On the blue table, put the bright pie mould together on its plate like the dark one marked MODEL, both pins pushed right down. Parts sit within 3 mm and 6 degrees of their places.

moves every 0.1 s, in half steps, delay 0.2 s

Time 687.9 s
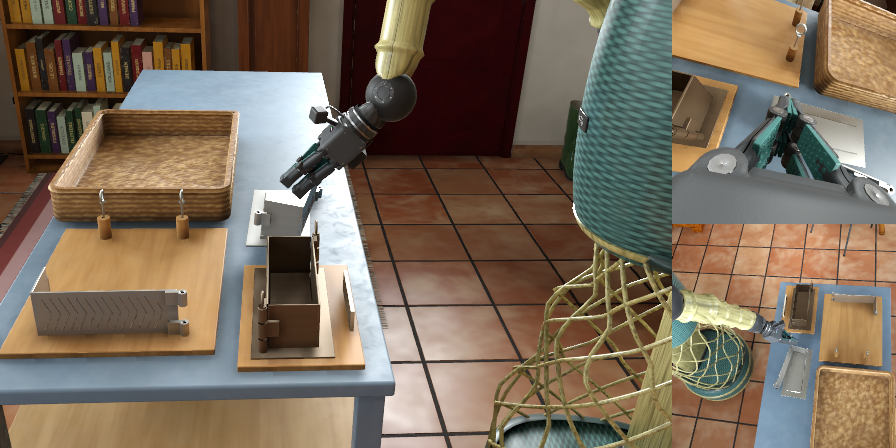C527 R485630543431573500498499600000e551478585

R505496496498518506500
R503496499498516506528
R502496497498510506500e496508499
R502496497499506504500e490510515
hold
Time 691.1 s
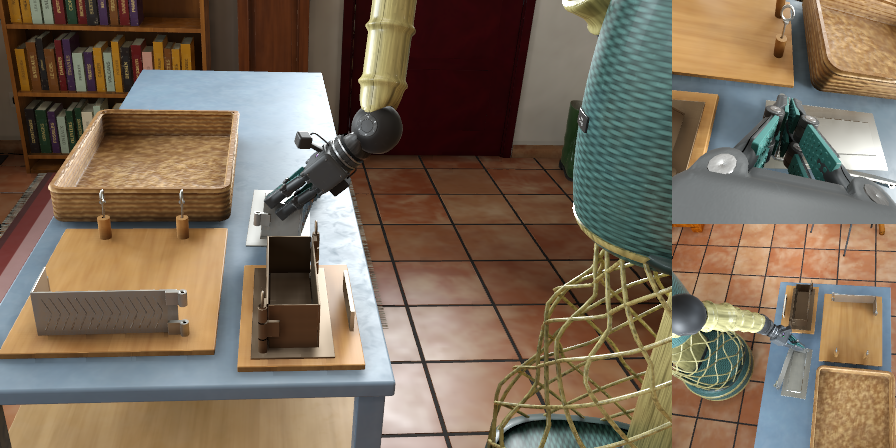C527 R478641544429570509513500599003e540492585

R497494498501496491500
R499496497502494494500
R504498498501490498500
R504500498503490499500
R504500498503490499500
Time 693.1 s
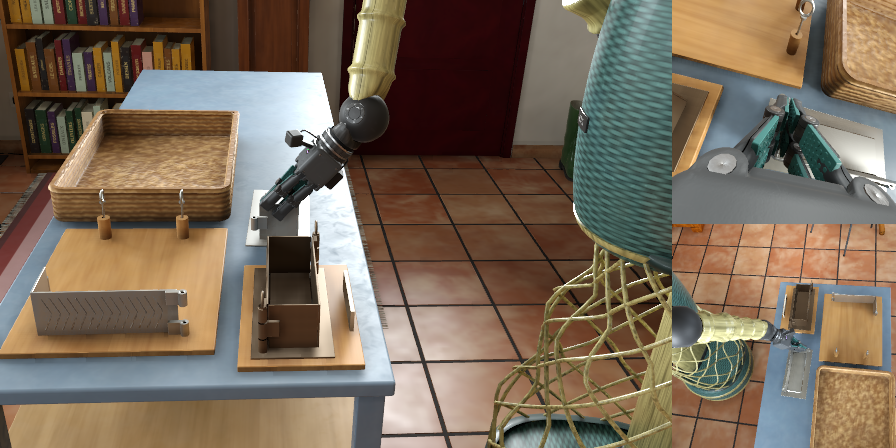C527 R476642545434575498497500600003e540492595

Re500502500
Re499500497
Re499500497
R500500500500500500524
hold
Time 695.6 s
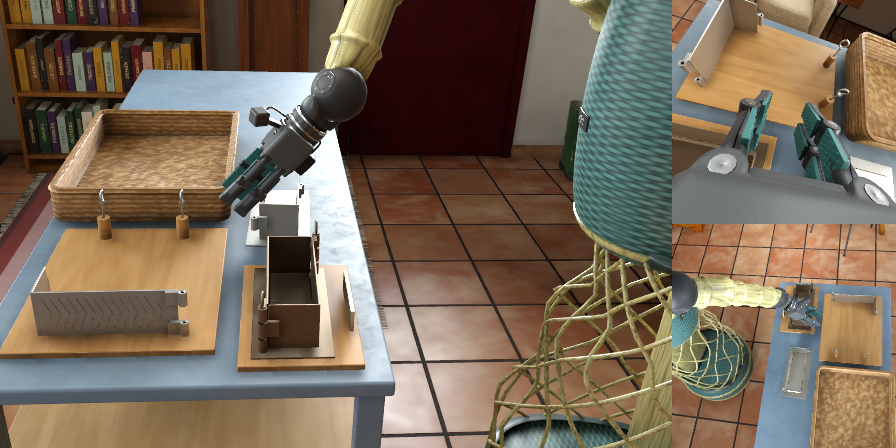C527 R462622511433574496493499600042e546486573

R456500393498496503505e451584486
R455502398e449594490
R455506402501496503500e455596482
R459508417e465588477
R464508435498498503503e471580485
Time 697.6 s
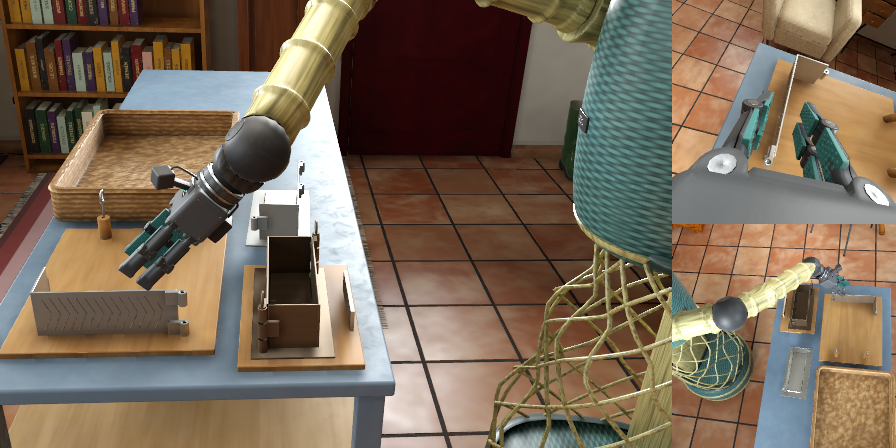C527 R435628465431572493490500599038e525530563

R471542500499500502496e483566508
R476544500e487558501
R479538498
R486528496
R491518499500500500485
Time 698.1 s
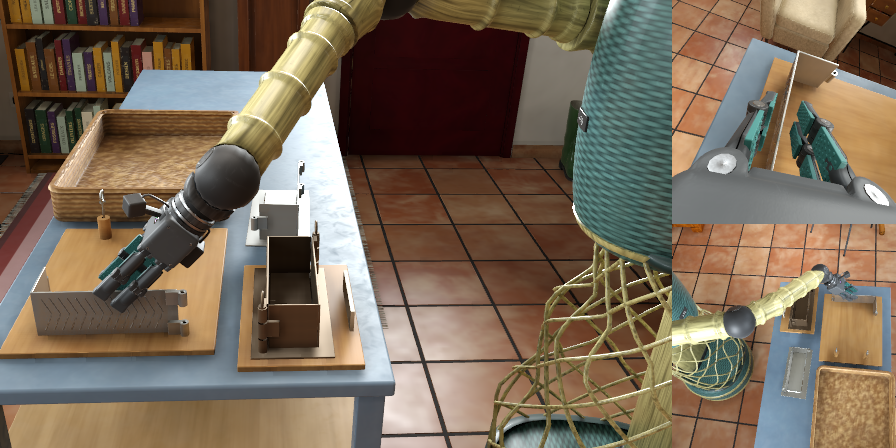C527 R425639465431572493490500599030e522546562

R494510501
hold
hold
R501500498500500500485
R500500500
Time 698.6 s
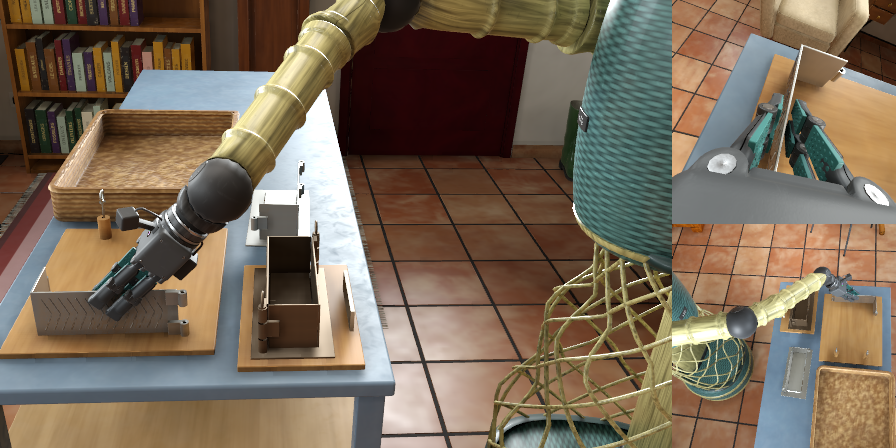C527 R424643465431572493490500599015e522551561

hold
hold
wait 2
R500480500
R500458500
R502432501
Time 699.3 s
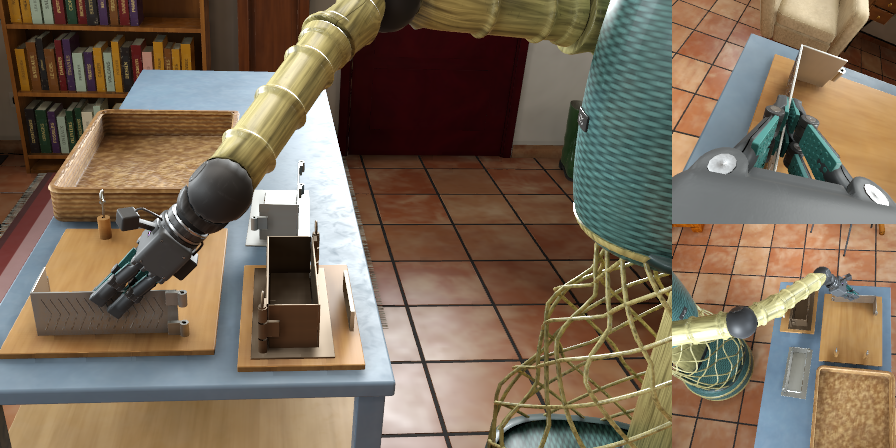C527 R424643464431572493490500599003e522551561

R504418505500502500500
R508406520502508501500
R516404540502518501500
R526420568500530500500
R532444592500540500500
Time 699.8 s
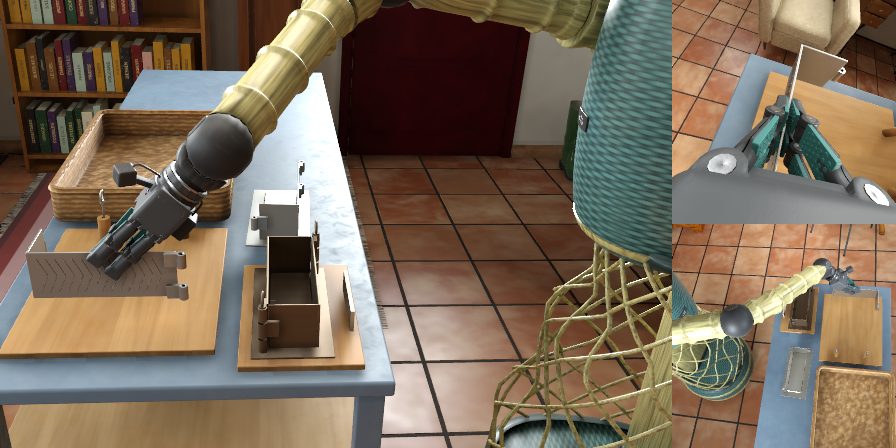C527 R424625466431572495493500600003e523539564

R535470606500546500500
R539486611500550500500
R541496612502550501500e510462531
R542500610503550499500e510468528
R542500613501550498500e505474535
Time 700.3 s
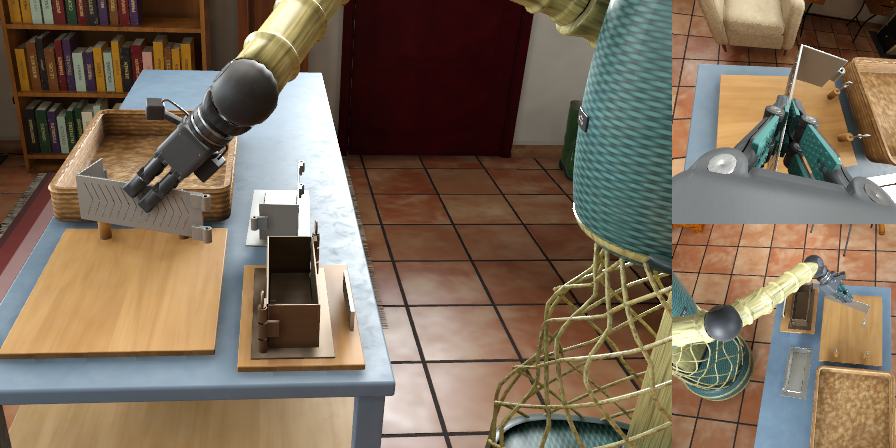C527 R433611491433572519529501596003e525522576

R541500612501550498500
R541500614501552498500
R542502613503552499500
R541500612503550499500
R542500610500550500500
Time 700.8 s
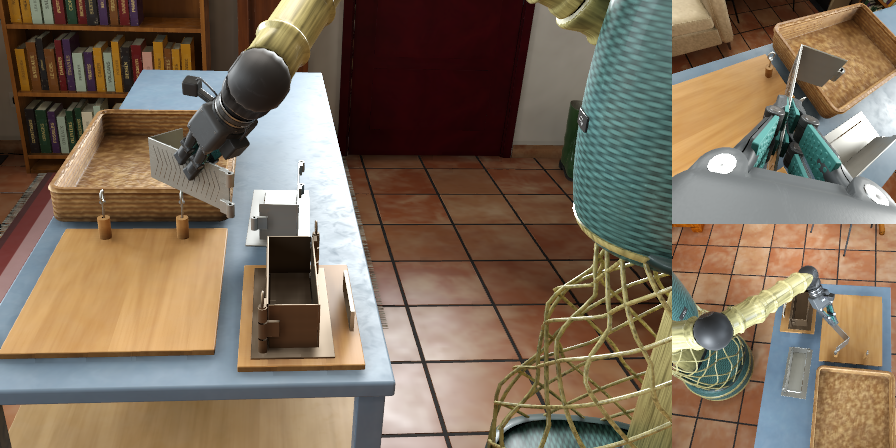C527 R445611521449572547569501573003e527515587

R543502611500550500500
R543504611503550499500
R541510607503548499500
R537518599501546498500
R530526581501538498500
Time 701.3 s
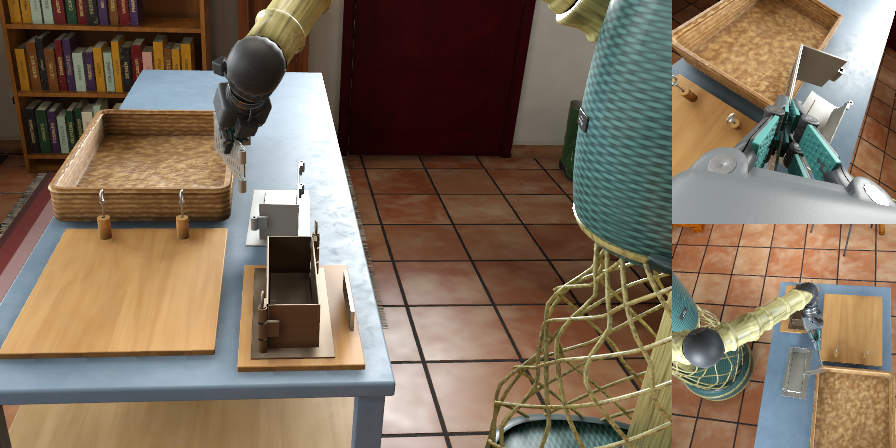C527 R456612551475572564594501534003e529512602

R523534559501526498500
R514536533503516499500
R507530512
R502518501500502500500
R500510500
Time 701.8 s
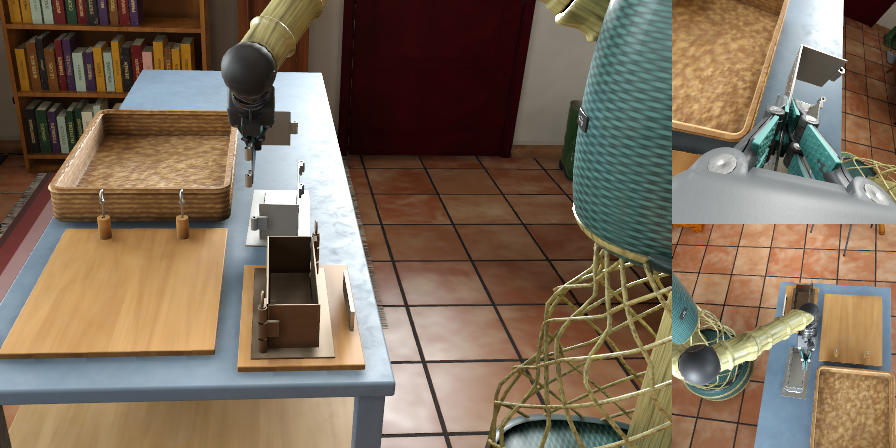C527 R464619570496572569600501505003e528515612

R502504501
hold
R501500498
hold
hold
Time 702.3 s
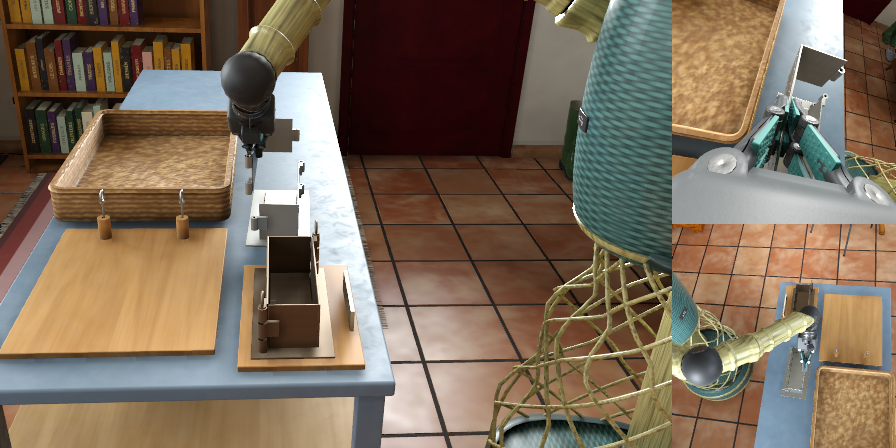C527 R464622571497572569600501504003e527517612

hold
R500518500
R498540499501502498500
R498554499
R498556499
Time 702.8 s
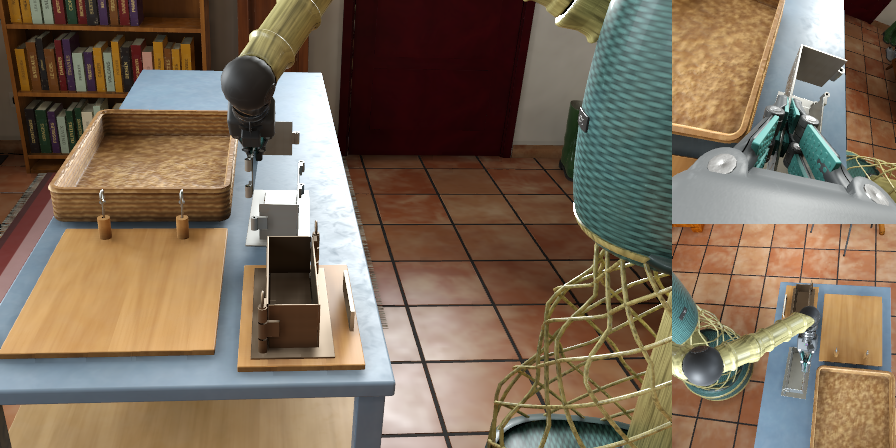C527 R464624571497572569600501504003e527518612

R501558498
R501556498
R500548500
R500534500
R501520498
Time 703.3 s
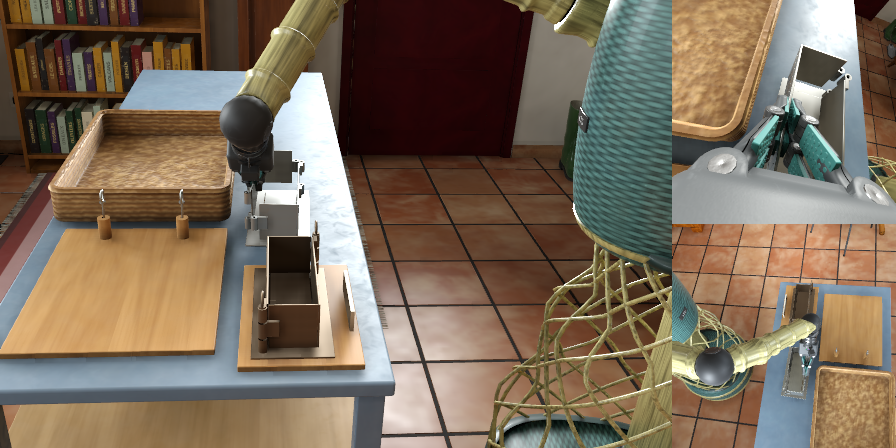C527 R464641571498572569600500503003e523528609

R501508498
R501504498
R500502500
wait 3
R506500494
R512500489501500498500
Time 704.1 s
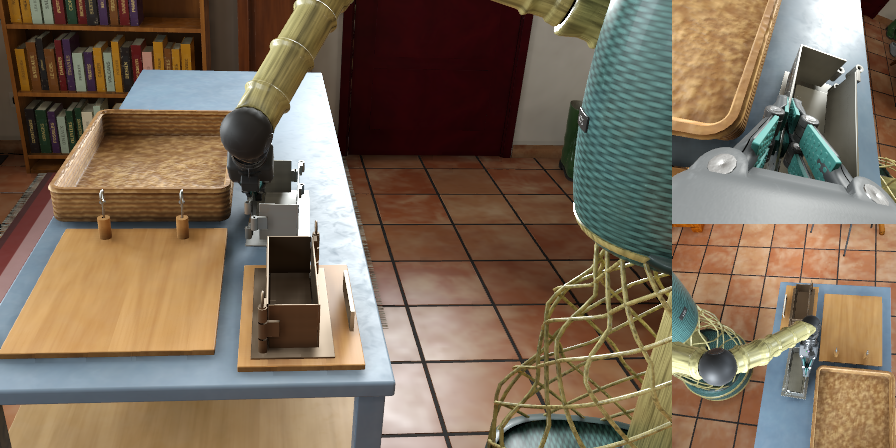C527 R464645571498572569600500503003e522531608

R514498486
R513498487
R511498491
R509498494
R505498496
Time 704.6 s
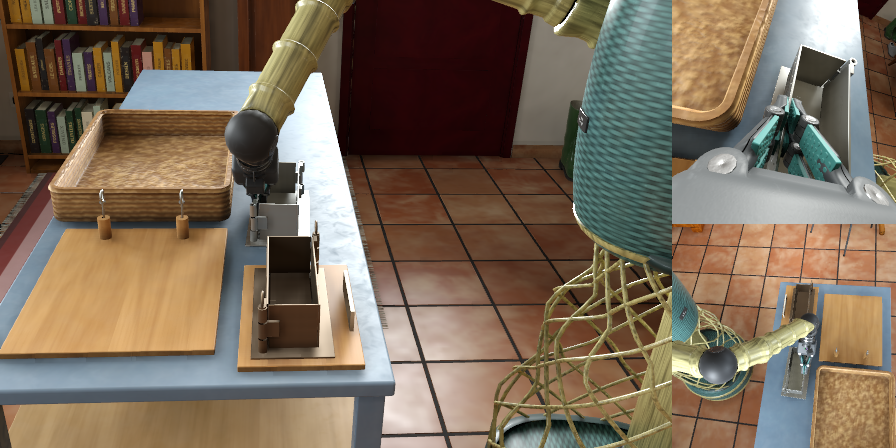C527 R466645568498572569600499503003e522531607

hold
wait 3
R501498498500500500524
hold
hold
hold
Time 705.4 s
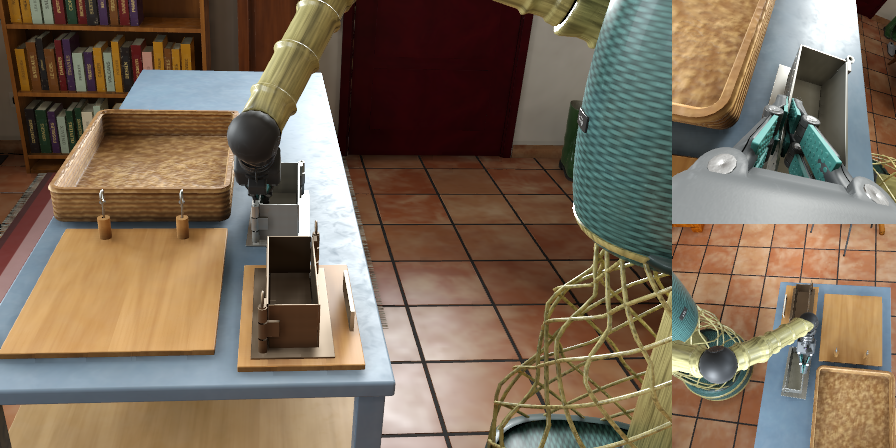C527 R467645567498572569600500503012e522530606

hold
hold
R500478500
R500454500
R498428499500498500500e515460517
R495416497500494500503
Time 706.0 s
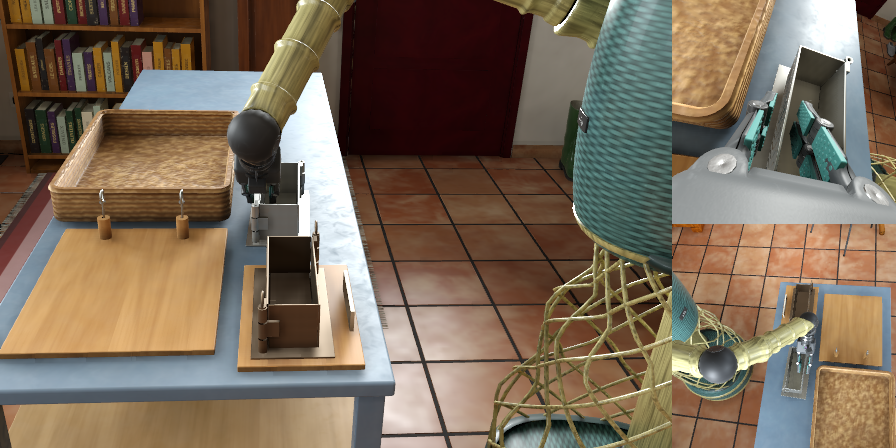C527 R467643567498572569600499503030e522529607

R473422487500476500500
R454440476500456500505
R444464469500448500500
R442482468500446500500
R442494468500446500500
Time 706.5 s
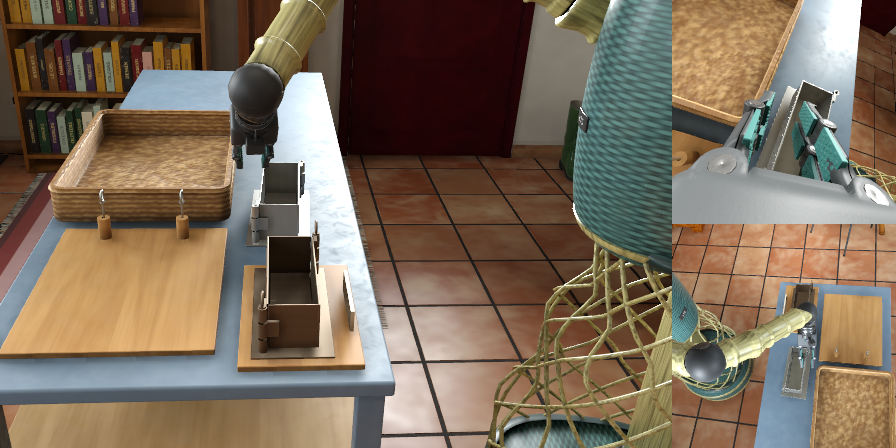C527 R462624564486572567598500521035e527517609

R441498465500444500505
R443500466499444502500
R443502466499444502500
R442502468499444502500
R442500468499444502505
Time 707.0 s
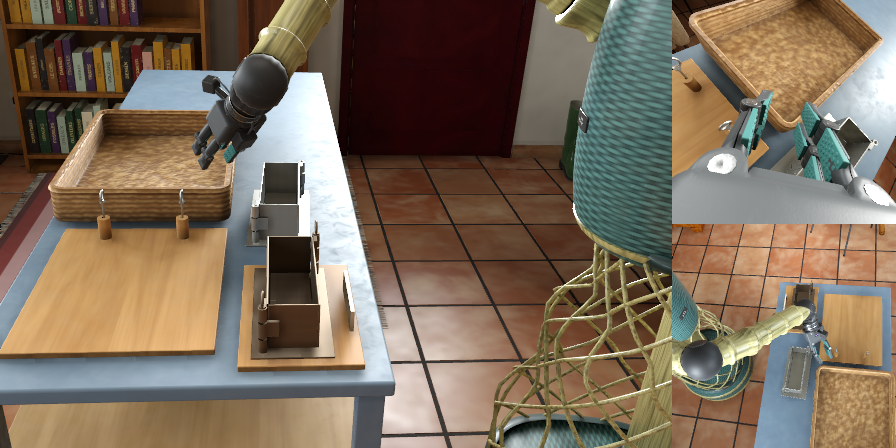C527 R445621555455572552575499566040e528514610

R441500465499444502500
R441502465499444502500
R440504467497446501500
R439504469497448501504
R440504471497454501500
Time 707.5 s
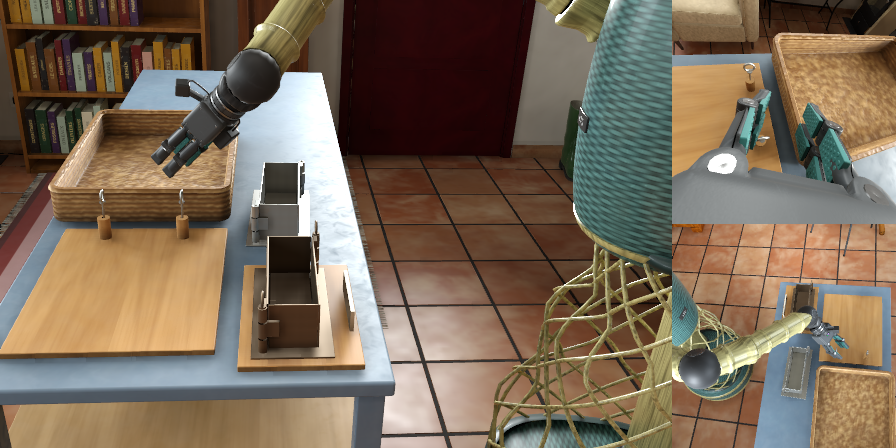C527 R429621546434572523532499595045e528517616

R444504476499462502500
R453506483499474502500
R463508490497486501500
R477506494
R487504498
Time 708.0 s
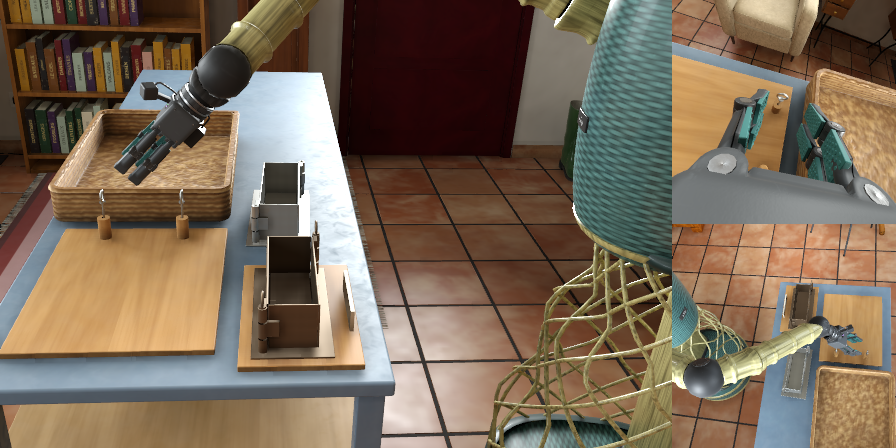C527 R414622540431572496494499600049e526524619

hold
hold
R500500500
hold
hold
hold
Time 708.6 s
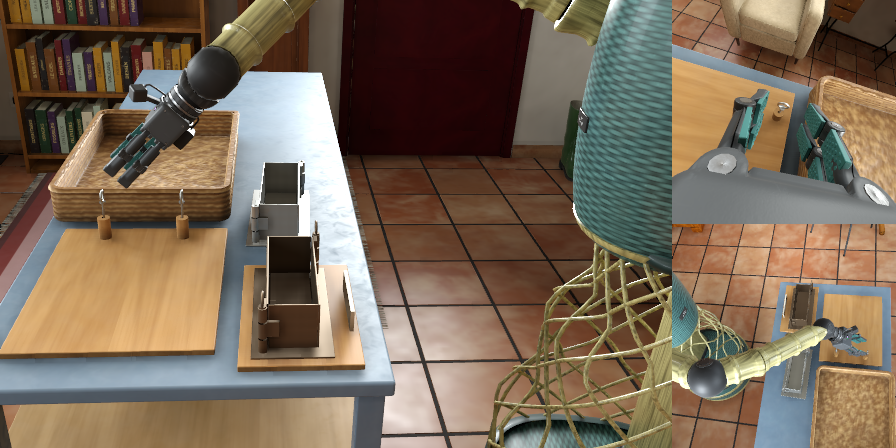C527 R410623539431572494492500600049e525526619

R487508498500500500497
R472518498502500501495
R462528499
R462530499500500500497
R468526498499500502500
R475522498
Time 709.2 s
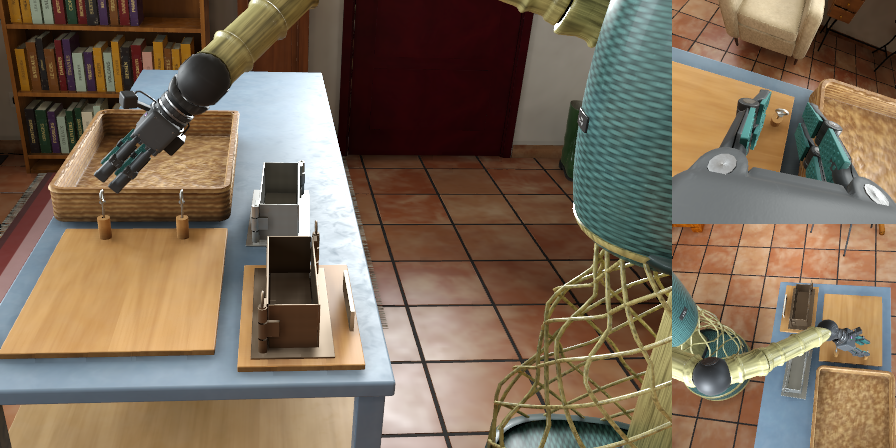C527 R405627539431572495492500600044e523531615

R481518497
R487514498500500500492
R494506498
R497500501
hold
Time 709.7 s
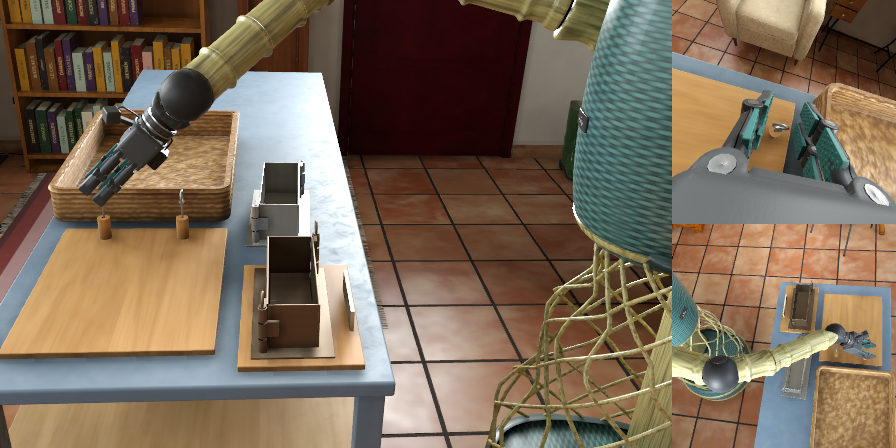C527 R398633538430572494492500600033e520538612

R500500500500500500467
hold
hold
R501500498
hold
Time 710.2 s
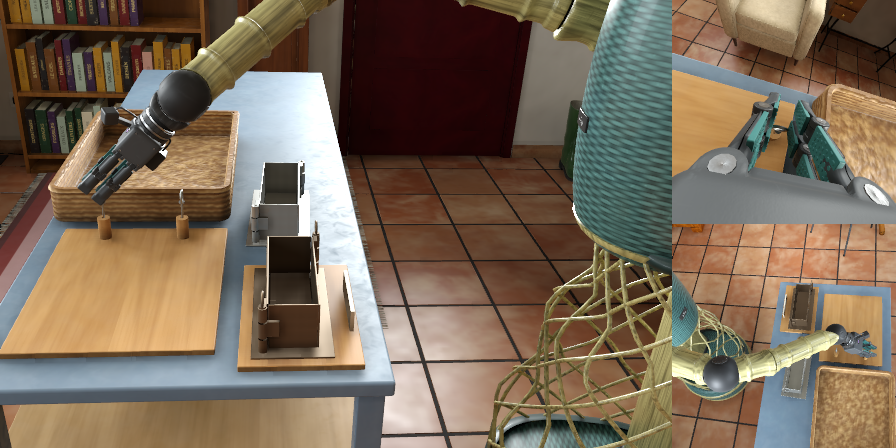C527 R398633538430572494492500600021e520539611

hold
hold
R500480500
R500456500
R500428500
R506412499
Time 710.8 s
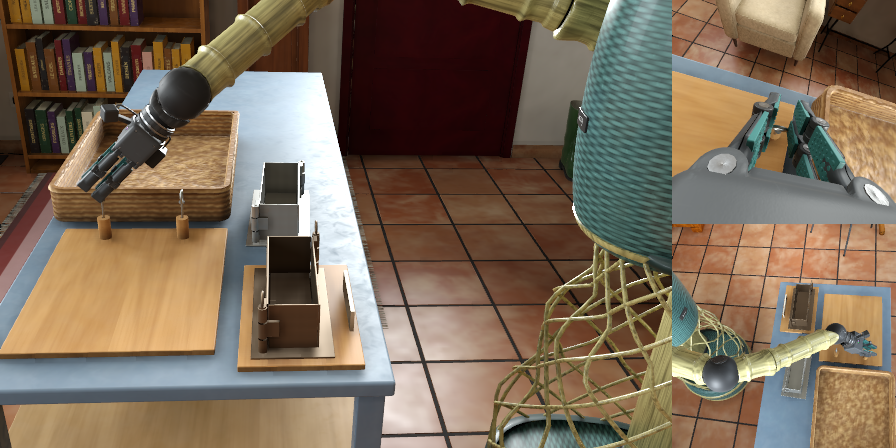C527 R398630538430571494492500600021e520538611

R518400498
R537396498
R568412500503502499500e537414527
R595436499e542412531
R610462497501502498500
